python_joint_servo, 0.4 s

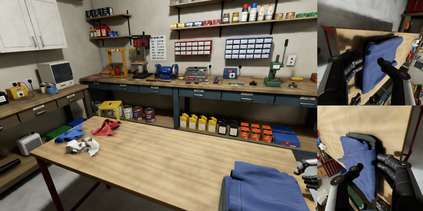R joints 118 -19 -123 122 -76 -20 59, 455 8 920, 65 -12 -75, -74 12 -66, 34, tips 0 -26 145, 23 25 147, 0 25 147, -23 25 147. L joints 104 57 -122 140 -47 -48 -35, 494 194 924, 66 -14 -74, 73 -14 67, 35, tips 0 27 145, 23 -26 146, 0 -26 147, -23 -26 146. Torso joints 717. Base. Camera 890 622 1463, 22 -90 -37, -98 -21 -5
right.servo_j([2.067, -0.327, -2.154, 2.127, -1.321, -0.356, 1.029])
right.gripper.move(0.034)
right.move_thumb(0.000, -0.026, 0.145)
right.move_index(0.023, 0.025, 0.147)
right.move_middle(0.000, 0.025, 0.147)
right.move_ring(-0.023, 0.025, 0.147)
left.servo_j([1.808, 1.000, -2.131, 2.437, -0.828, -0.840, -0.607])
left.gripper.move(0.035)
left.move_thumb(0.000, 0.027, 0.145)
left.move_index(0.023, -0.026, 0.146)
left.move_middle(0.000, -0.026, 0.147)
left.move_ring(-0.023, -0.026, 0.146)
torso.move(0.717)
base.move(0.000, 0.000, 0.000)

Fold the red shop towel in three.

right.servo_j([2.142, -0.118, -2.020, 2.153, -1.234, -0.151, 0.811])
right.gripper.move(0.040)
right.move_thumb(0.000, -0.030, 0.145)
right.move_index(0.023, 0.028, 0.147)
right.move_middle(0.000, 0.028, 0.147)
right.move_ring(-0.023, 0.028, 0.147)
left.servo_j([2.002, 0.918, -2.054, 2.428, -1.120, -0.444, -0.338])
left.gripper.move(0.040)
left.move_thumb(0.000, 0.030, 0.145)
left.move_index(0.023, -0.028, 0.146)
left.move_middle(0.000, -0.028, 0.146)
left.move_ring(-0.023, -0.028, 0.146)
